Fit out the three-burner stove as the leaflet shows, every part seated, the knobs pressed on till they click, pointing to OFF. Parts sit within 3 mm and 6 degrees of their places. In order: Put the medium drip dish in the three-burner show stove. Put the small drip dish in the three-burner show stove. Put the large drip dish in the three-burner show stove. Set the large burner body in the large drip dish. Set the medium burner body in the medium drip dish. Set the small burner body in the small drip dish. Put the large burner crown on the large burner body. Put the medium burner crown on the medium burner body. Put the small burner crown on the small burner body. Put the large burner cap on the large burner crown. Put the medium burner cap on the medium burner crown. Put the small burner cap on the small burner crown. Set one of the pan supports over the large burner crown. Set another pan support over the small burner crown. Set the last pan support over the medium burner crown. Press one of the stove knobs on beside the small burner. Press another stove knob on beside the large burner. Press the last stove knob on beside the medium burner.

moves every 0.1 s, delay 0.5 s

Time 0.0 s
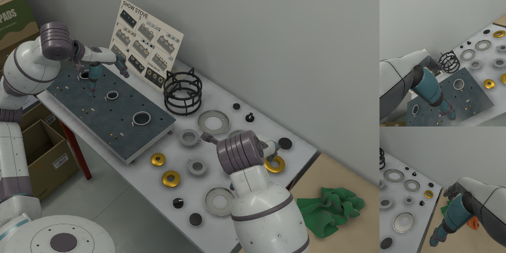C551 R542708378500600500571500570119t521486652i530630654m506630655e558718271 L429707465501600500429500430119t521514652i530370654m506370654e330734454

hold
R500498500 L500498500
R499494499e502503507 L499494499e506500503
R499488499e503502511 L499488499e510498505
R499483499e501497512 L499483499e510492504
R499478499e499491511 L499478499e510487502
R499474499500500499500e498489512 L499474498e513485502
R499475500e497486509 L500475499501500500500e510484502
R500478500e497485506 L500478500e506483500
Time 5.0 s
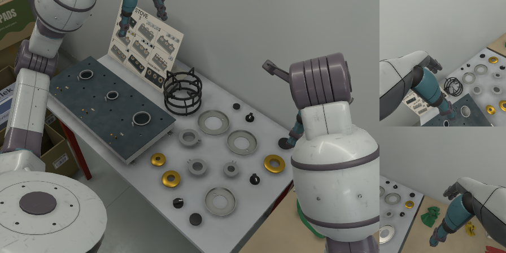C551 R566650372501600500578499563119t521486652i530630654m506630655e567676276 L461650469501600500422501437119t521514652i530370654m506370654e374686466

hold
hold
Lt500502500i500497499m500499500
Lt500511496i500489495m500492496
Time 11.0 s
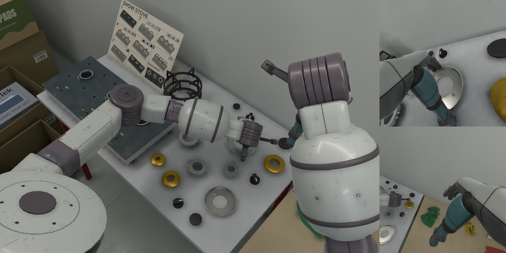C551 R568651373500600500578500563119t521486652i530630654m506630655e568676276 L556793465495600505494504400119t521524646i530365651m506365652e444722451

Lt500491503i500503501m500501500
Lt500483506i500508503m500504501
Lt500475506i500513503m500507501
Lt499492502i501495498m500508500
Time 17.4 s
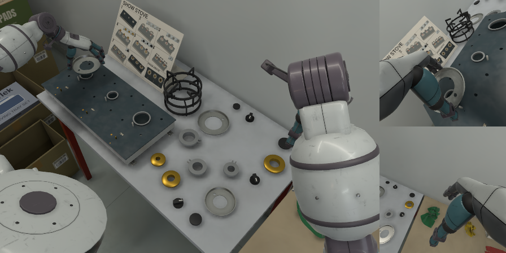C551 R568651373500600500578500563119t521486652i530630654m506630655e568676276 L381760549502600505404503472119t527517651i531371654m505373654e310705441

hold
hold
L501503500501501499500
L502506501
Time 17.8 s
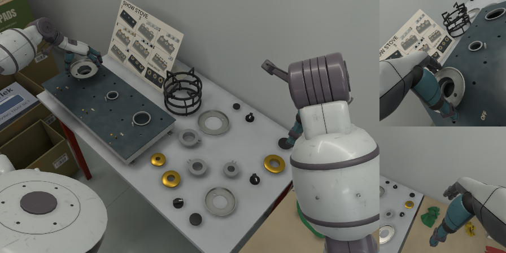C551 R568651373500600500578500563119t521486652i530630654m506630655e568676276 L378767551501600505404503474119t527517651i531371654m505373654e310706442

L501507501501501499500
L501506500
L500508500
L500510500
L500512500
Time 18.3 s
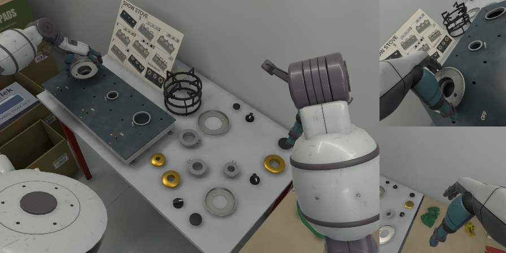C551 R568651373500600500578500563119t521486652i530630654m506630655e568676276 L378768551502600505403503474119t527517651i531371654m506373654e310706442

L500512500
L500507500
hold
hold
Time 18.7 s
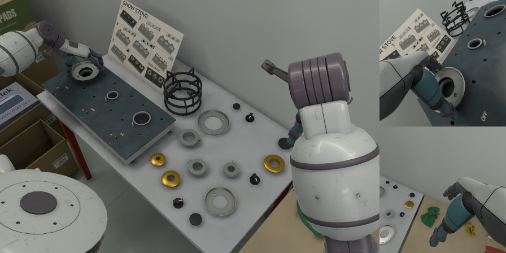C551 R568651373500600500578500563119t521486652i530630654m506630655e568676276 L379771551503600506403504475119t527517651i531371654m505373654e311706442

L500500499
hold
Lt500490503i500505502m500505501
L500501500t501500500i500501500m500501500
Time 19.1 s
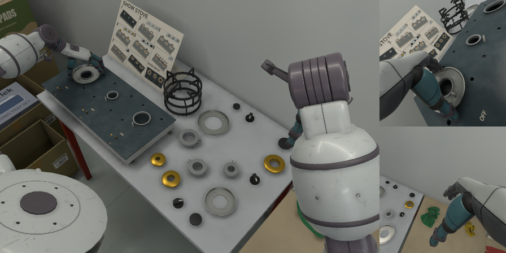C551 R568651373500600500578500563119t521486652i530630654m506630655e568676276 L379774551503600506403504475119t527517651i531371654m506373654e311706442

Lt500501500i500499500m500499500
hold
Lt500499500m500498500
Lt500499500i500498499
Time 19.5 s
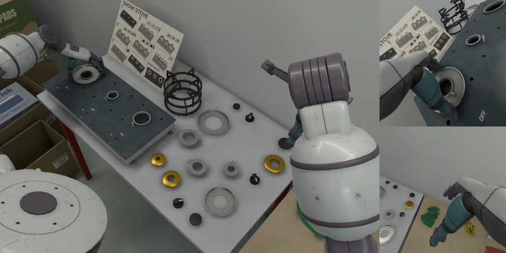C551 R568651373500600500578500563119t521486652i530630654m506630655e568676276 L379775551503600506403504475119t527517651i531371654m505373655e311706442

L500497501t500503499i500495498m500495499
L500489501t498504498i500490495m500492496
L503480497500501500500t496506496i499488493m500490494
L509473490500503500500t496506495i499489493m500489493
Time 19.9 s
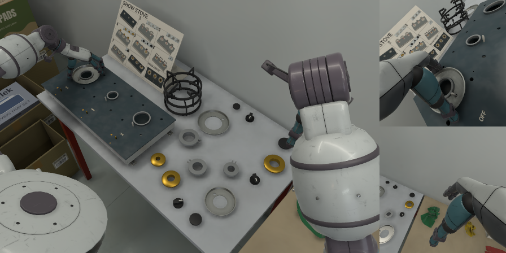C551 R568651373500600500578500563119t521486652i530630654m506630655e568676276 L379775551503600506403504475119t527520650i531370654m505371655e311706442

L520472479500506500500t497505496i500491494
L533476466499509500500i500497497m501497498
Re501500500 L541482457499512500500t499499500e493502494
L545486453499514500500
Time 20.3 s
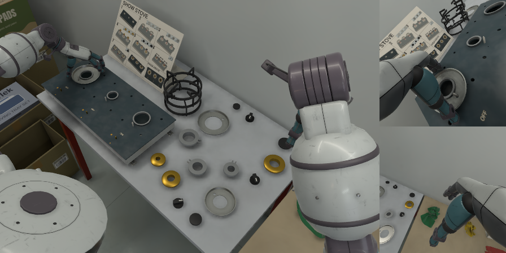C551 R568651373500600500578500563119t521486652i530630654m506630655e568676276 L379771551503600506403504475119t525524648i530363651m505364651e310706442

L550488449499515499500
L550493448499515500500
L546494452499514500500
L547495452499514500500
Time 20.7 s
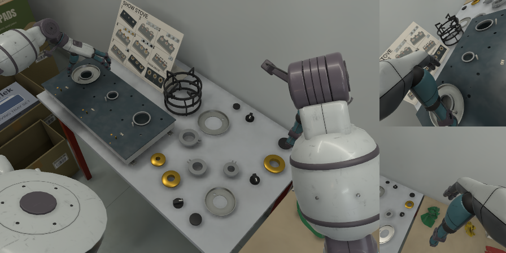C551 R568651372500600500578500563119t521486652i530630654m506630655e568676276 L390761539503600506401504486119t522528644i530357645m506357647e307705439

L547496452498514500500
L547497452498514499500
L547498453499514499500
L547499452499514499500
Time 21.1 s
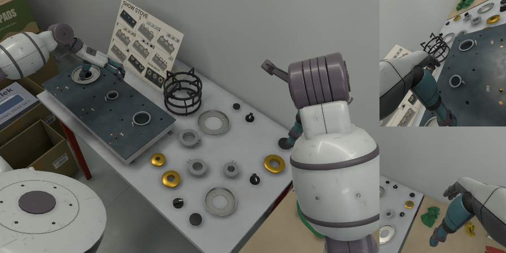C551 R568651373500600500578500563119t521486652i530630654m506630655e568676276 L410757518504600505400503507119t521526645i530357645m506357647e307705439

L547499452499514500500
L548500452499514500500
L548501452499514500500
L547502452499514500500
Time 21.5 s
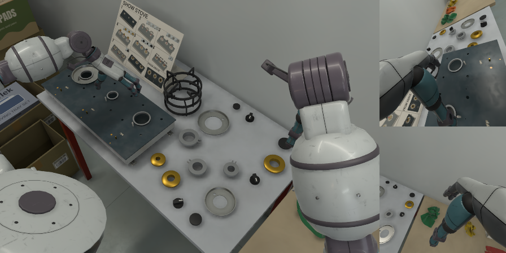C551 R568651373500600500578500563119t521486652i530630654m506630655e568676276 L429755499504600504404503526119t521526645i530357645m506357647e312705443

L546502452499513500500e534498520
L546503452499513499500e538495520
L547503452499514499500
L546505452499514500500
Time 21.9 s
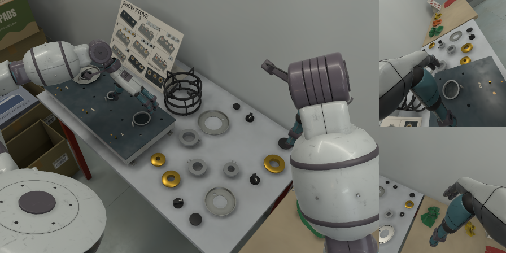C551 R568651373500600500578500563119t521486652i530630654m506630655e568676276 L449755478504600503411503545119t521526645i530357645m506357647e322705450

L547506452499514500500
L546507452500514500500e554500517
Re500499498 L547508452500514499500e556499515
L546508452500513499500e557501512
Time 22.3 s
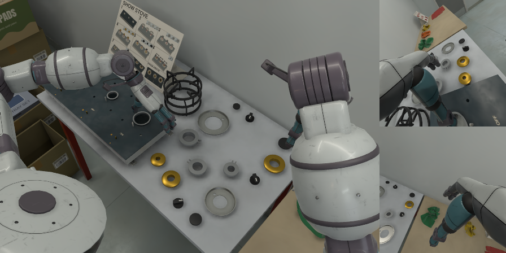C551 R568651373500600500578500563119t521486652i530630654m506630655e568676276 L468756459505600501421503562119t521526645i530357645m506357647e338704458

L546510452499513500500e561502509
L545513452499513500500e563505506
L546514454500513499500e566506502
L545519454500513500500e565509499
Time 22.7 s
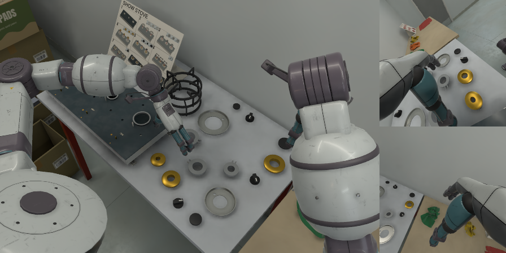C551 R568652373500600500578500563119t521486652i530630654m506630655e568677276 L487759439504600501435502576119t521526645i530357645m506357647e360704465

L544521455500513499500e565510495
L542525456500512499500e563514491
L536529462500511499500e555517489
L527530472500508500500e541516490
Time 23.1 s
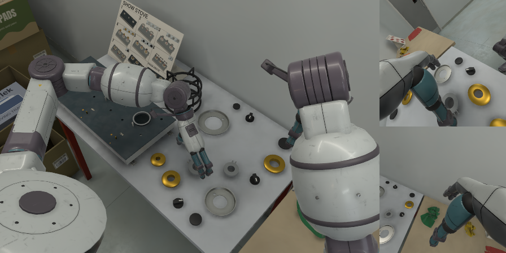C551 R568651373500600500578500563119t521486652i530630654m506630655e567676276 L506764419503600499450502587119t521526645i530357645m506357647e386705468

L516528483500505499500e524515493
L508523492500502499500e511513496
L503516497e504508498
hold
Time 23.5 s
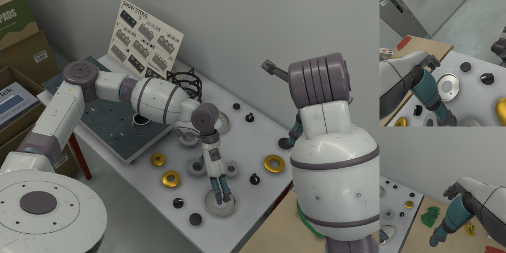C551 R568651373500600500578500563119t521486652i530630654m506630655e567676276 L523774401503600499467502594119t521526645i530357645m506357647e412710465

L500501500
hold
hold
L501510501t500497502i500503502m500503503
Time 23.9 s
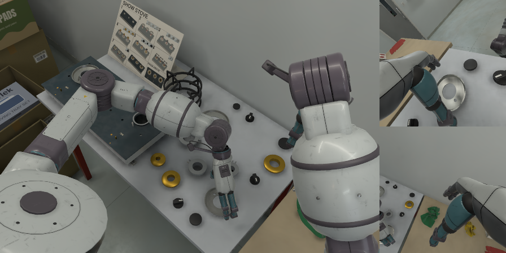C551 R568651373500600500578500563119t521486652i530630654m506630655e567676276 L528784396503600499471502596119t521526645i530357645m506357647e420716462

L501520502t500495503i500504503m500505504
L500524502i500504503m500505503
L500518501i500504503m500506503e501507499
L500510500t500498501i500505503m500506503
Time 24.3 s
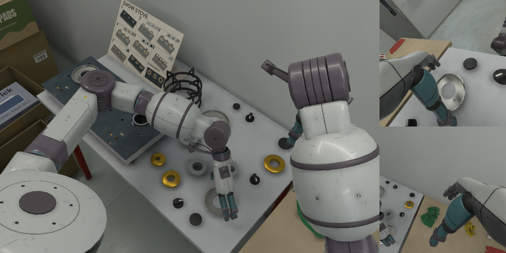C551 R568651373500600500578500563119t521486652i530630654m506630655e568676276 L528784396503600499471502596119t521526645i530357645m506357647e420716462

Lt500495502i500506503m500505503
Lt500495503i500506504m499505503
Lm499506502
Lt500496502i500504502m500507501
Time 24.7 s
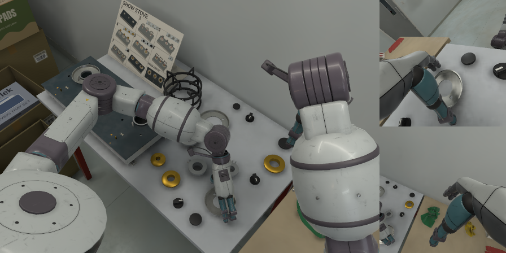C551 R568651373500600500578500563119t521486652i530630654m506630655e568676276 L528792397503600499471502596119t521522648i530362649m506363651e420720462

Lt500494502i500504501m500507501
Lt500493502i500503501
Lt500494502
Li500504501
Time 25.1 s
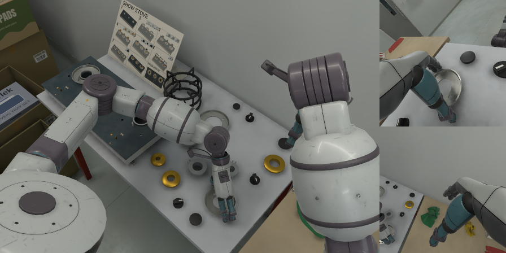C551 R568651372500600500578500563119t521486652i530630654m506630655e568676276 L529792397504600498471503596119t521518650i530369653m506365653e420720462

Li500508501
hold
Lt500499501i501500500m500499500
Lt500492502i500502501m500502500
Lt501484504i500508502m500504501
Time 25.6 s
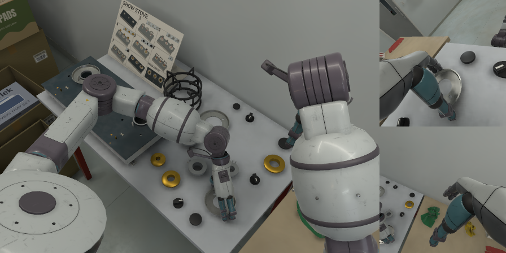C551 R568651373500600500578500563119t521486652i530630654m506630655e568676276 L529792397504600499471502596119t521515651i530373654m506369653e420720462

Lt501479504i499514502m500507501
hold
Lt498505499i500501500m500509501
Lt498503500m500511501
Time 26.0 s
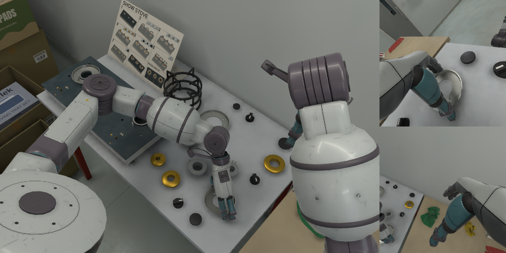C551 R568651373500600500578500563119t521486652i530630654m506630655e568676276 L529792397504600499471502596119t521514651i530377655m506369653e420720462

Lt499503500m499511501
Li500501500m499511500
Lm499511500
Lt500501500m500511500
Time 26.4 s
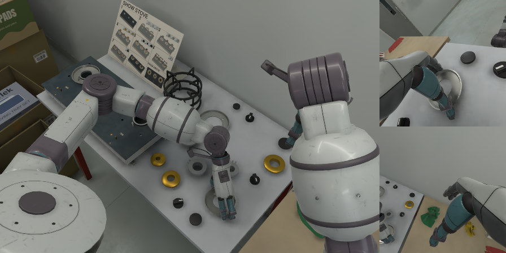C551 R568651373500600500578500563119t521486652i530630654m506630655e568676276 L529792397504600499471502596117t521512651i530376654m506373654e420720462

Lt500501500m501511500
Lt500501500m502511500
Lt500501500m503511500
hold
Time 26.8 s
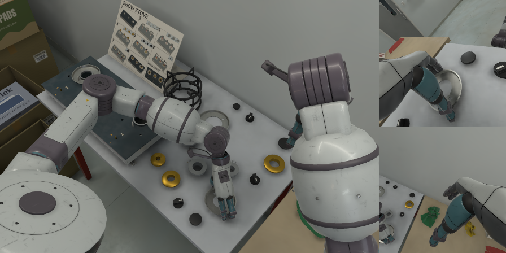C551 R568651372500600500578500563119t521486652i530630654m506630655e568676276 L529792397504600498471503596117t520516651i530378654m505380653e420720462

Lt500499500
Lm501507500
Lt501496501m500506500
Lt501494502
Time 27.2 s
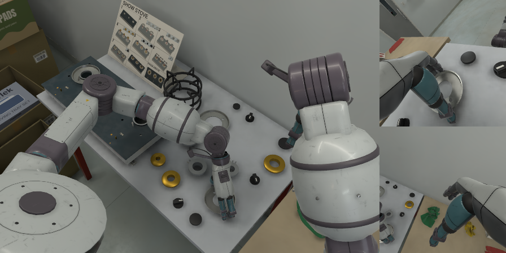C551 R568651373500600500578500563119t521486652i530630654m506630655e568676276 L529792397504600498471503596118t520520649i530378654m506385653e420720462

Lt501494502
L499502500t501494502
L499501500t501493501
L500499500m501507500
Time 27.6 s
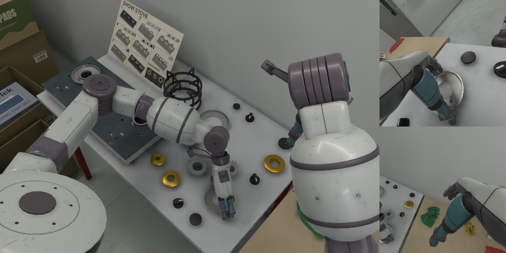C551 R568651373500600500578500563119t521486652i530630654m506630655e568676276 L529792397504600498471503596118t521521649i530378654m507387653e420720462

L500497500t499493501
L500493499m501509500
L500490500t498494501
L500488500t499493501
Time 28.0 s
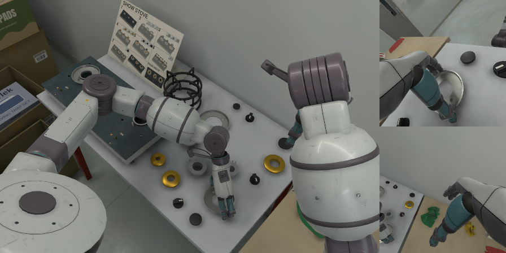C551 R568651373500600500578500563119t521486652i530630654m506630655e567676276 L529792397504600498471503596116t524518650i530378654m507386653e420720462

L500487500
L500490500
L500495500
hold
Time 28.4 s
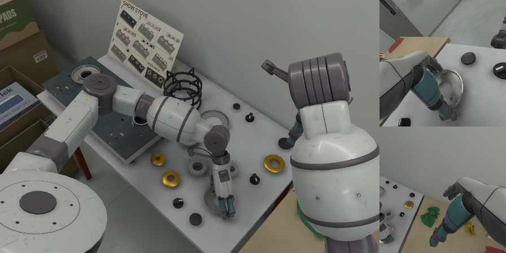C551 R568651373500600500578500563119t521486652i530630654m506630655e568676276 L529790397503600499471502596115t524516650i530378654m508384653e420719462

hold
L500499501
L499492501e499493501
L496482504500498500500e493488503
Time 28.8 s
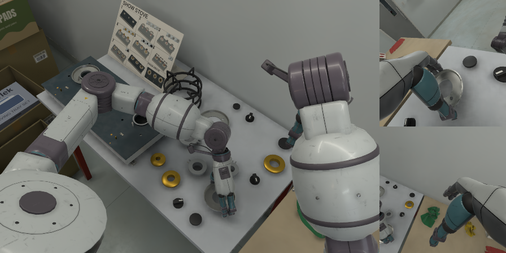C551 R568651373500600500578500563119t521486652i530630654m506630655e568676276 L528786397503600499471502596114t525515650i530378654m508384653e419717462

L487471514500494500500e476482508
L475465526500489500500e459481511
L465466537500485499500e440480513
L459471543500482499500e433484510
L456478547499480500500e429487506
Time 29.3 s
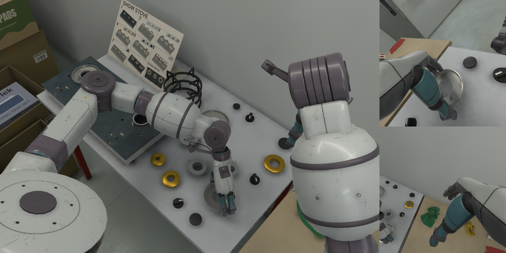C551 R568651373500600500578500563119t521486652i530630654m506630655e568676276 L528783397503600499470502595114t525515650i530378654m508384653e419715463

L457481547499480500500e428489502
L456484547500480500500e431492497
L456486547500480500500e431494493
L456486549500479500500e434494489
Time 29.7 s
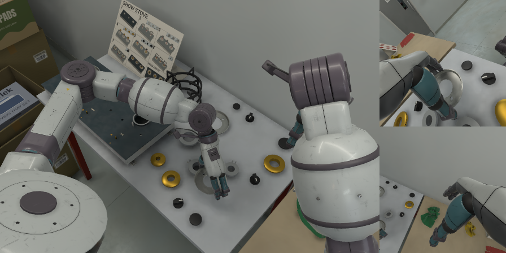C551 R568651373500600500578500563119t521486652i530630654m506630655e568676276 L515770411505600500452502588114t525515650i530378654m508384653e397707467

L454490548500479501500e436498486
L455490549501479501500e439500483
L455492548501480500500e443501481
L455493548501480500500e447502479
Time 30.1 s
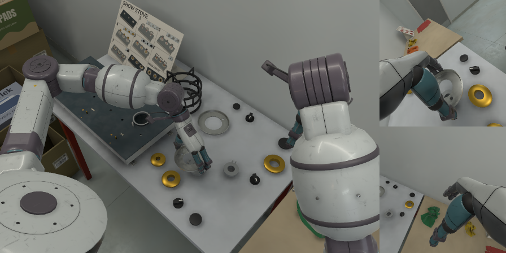C551 R568651373500600500578500563119t521486652i530630654m506630655e567676276 L497762431506600501429504570114t525515650i530378654m508384653e367703466

L455493548501479500500e451502478
L455494549501479501500
L455496549500479501500
L455498549500479500500
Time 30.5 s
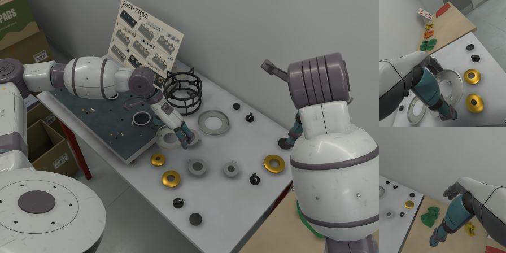C551 R568651373500600500578500563119t521486652i530630654m506630655e568675275 L478758451505600502411504546114t525515650i530378654m508384653e342703460

L455499549501479500500
L454500549501479501500
L454501548501479501500
Re500499500 L455504549501479500500e477505482
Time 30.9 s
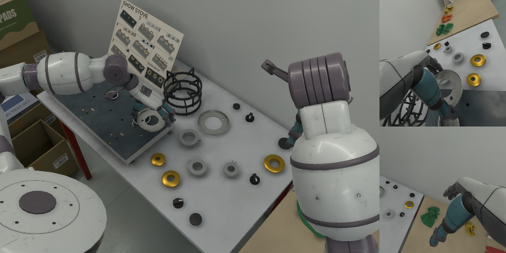C551 R568651373500600500578500563119t521486652i530630654m506630655e568676275 L459756471504600504402503517114t525515650i530378654m508384653e323704450

L456506548502479500500e481506484
L457509547502480501500e485504487
L460513544501481501500e488502490
L468516535501485501500
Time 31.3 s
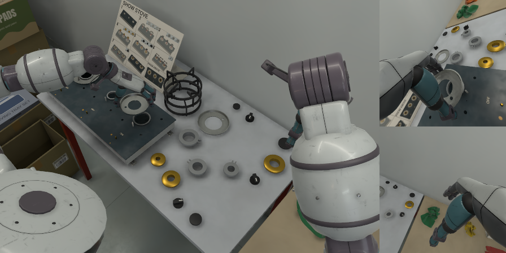C551 R568651373500600500578500563119t521486652i530630654m506630655e568676276 L440756491503600505401503487114t525515650i530378654m508384653e310705442

L477517526501489501500
L487517515501493501500
L494516508
L498510503501499500500
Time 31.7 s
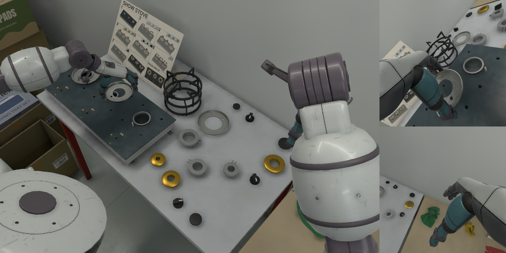C551 R568651373500600500578500563119t521486652i530630654m506630655e567676275 L422760510501600506409503459114t525515650i530378654m508384653e303707436

hold
hold
hold
L500500500
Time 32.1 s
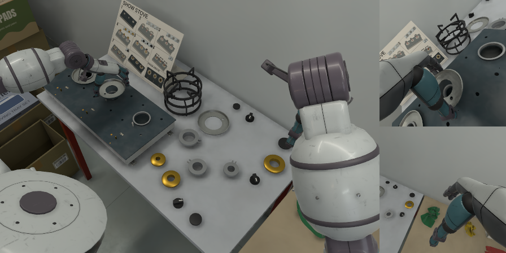C551 R568651373500600500578500563119t521486652i530630654m506630655e567676276 L415766518500600506414503449114t525515650i530378654m508384653e302707435

L500501500
L500503499501500500500
L500506498
L499507499
L500507500
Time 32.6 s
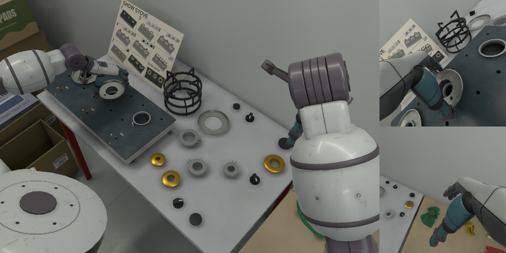C551 R568651373500600500578500563119t521486652i530630654m506630655e567676276 L415767518500600507414503449114t525515650i530378654m508384653e302707435

L500508500
L500510500
L500512500
L500511500
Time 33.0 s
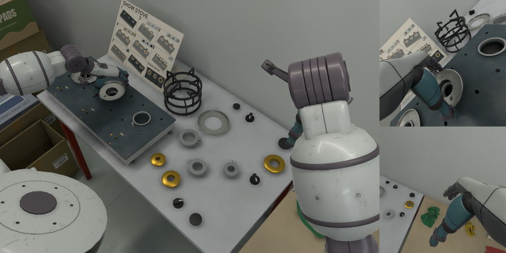C551 R568651373500600500578500563119t521486652i530630654m506630655e567676276 L415770518500600507414504449114t525515650i530378654m508384653e302707434

L500507500
hold
hold
hold
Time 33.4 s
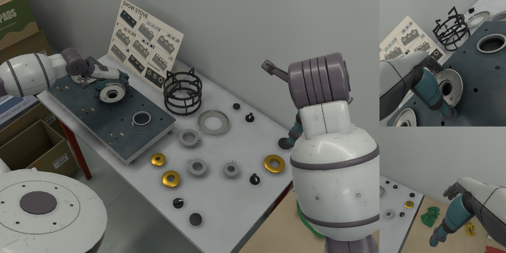C551 R568651373500600500578500563119t521486652i530630654m506630655e567676276 L415773518500600507414504449114t525515650i530378654m508384653e302707435

L500503500t499497501m500505500
Lt499500500m500501500
Lt500501500i500499500m500499500
L499503500t500501499
Lt500501499i500498500m500499500
L499502500t500501499i500498500m500499500
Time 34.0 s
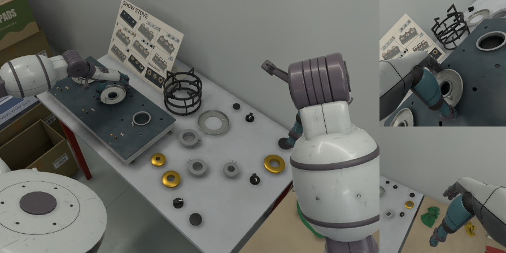C551 R568651373500600500578500563119t521486652i530630654m506630655e567676276 L415775518500600507414503449114t525515650i530378654m508384653e303706435

L499495500t500505497i500496500m500495501
L500486500t502511494i500487496m499488501
L503473500t497514493i500485493m499482498
L508464498500498500500t495514493i500486492m499482494
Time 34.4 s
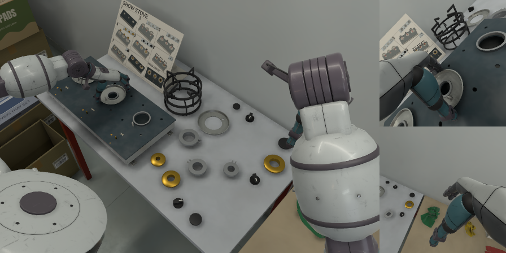C551 R568651373500600500578500563119t521486652i530630654m506630655e567676276 L415775518500600508414504449117t525517649i530377654m508382653e302706435

L521457495500493500500t496512490i500489492m499488492
L535455492500489500500t499511489i500490491m499490491
L549461489500485500500t500507492i500488490m499489491
L557469487501483500500t500504495i500492492m500488491
